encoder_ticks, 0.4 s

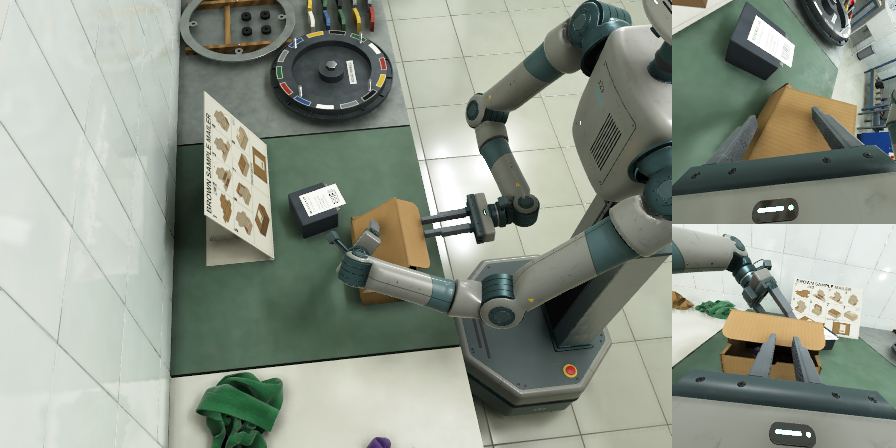R joints 23 19 -94 114 -61 -96 87, 468 -10 973, 99 0 -14, 0 -100 0, 30. L joints 39 7 -26 65 67 -91 -19, 642 -13 930, -17 -70 -70, -63 -47 62, 102. Torso joints 890. Base. Camera 801 845 2399, -6 -53 -85, -99 11 0
2311,2264,975,3348,1358,957,3041,30,2493,2123,1752,2787,2805,1012,1828,102,890,0,0,2048

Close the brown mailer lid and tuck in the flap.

2318,2259,987,3303,1372,989,3070,30,2492,2122,1751,2788,2804,1012,1827,102,890,0,0,2048
